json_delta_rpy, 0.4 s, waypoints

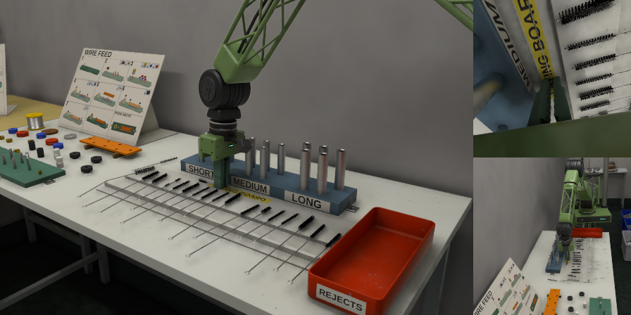R 898 -229 780, 2 7 -100, 15 99 7, 8. Base. Camera 401 610 1206, 45 -83 -33, -88 -47 -1

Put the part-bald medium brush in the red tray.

{"arm": {"position": {"x": -0.5, "y": 1.0, "z": -3.0}, "grip": 0.00}, "base": {"forward": 0.1, "left": 0.0, "turn_left": 0.0}}
